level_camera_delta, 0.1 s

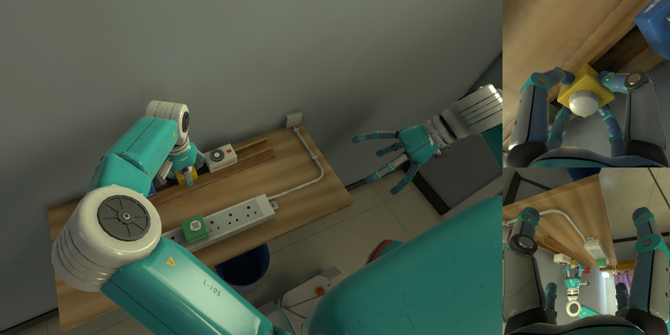R 295 564 359, -61 79 -6, -49 -43 -76, 126, tips 0 -73 123, 72 0 123, 0 72 123, -72 0 123. L -155 660 392, -2 100 5, -90 1 -45, 43, tips 0 27 122, 26 0 122, 0 -29 122, -26 0 122. Base. Camera 1551, 2 85 52, 100 -2 0

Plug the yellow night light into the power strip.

R500500500m500500500 L501474499500502500485t500469481i459500470m500543469r540500471 B500500500
